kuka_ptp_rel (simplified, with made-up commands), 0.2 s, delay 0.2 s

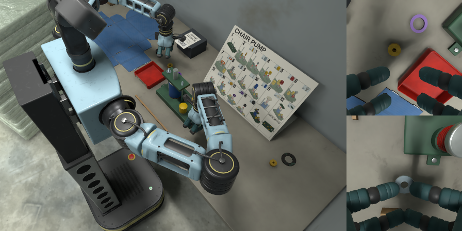R joints 98 67 -107 133 86 -81 58, 353 -218 80, 0 0 -100, 99 13 0, 10, tips 19 -13 109, 19 13 109, -19 6 109, -19 -6 109. L joints 99 48 -104 108 -86 81 -76, 452 178 101, 0 0 -100, -71 -70 0, 29, tips 19 23 109, 19 -23 109, -19 -23 109, -19 23 109. Torso joints 671. Base. Camera -36 -631 999, 30 46 -83, 84 -54 0

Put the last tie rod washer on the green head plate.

R: PTP_REL {A1 2.37, A2 -9.81, A3 2.40, A4 -6.10, A5 4.84, A6 -1.25, A7 3.18}
R: GRIP(0.0)
L: PTP_REL {A1 0.27, A2 0.06, A3 0.17, A4 0.08, A5 0.26, A6 0.30, A7 -0.01}
L: GRIP(29.8)
SET_torso({t1 -2.6})
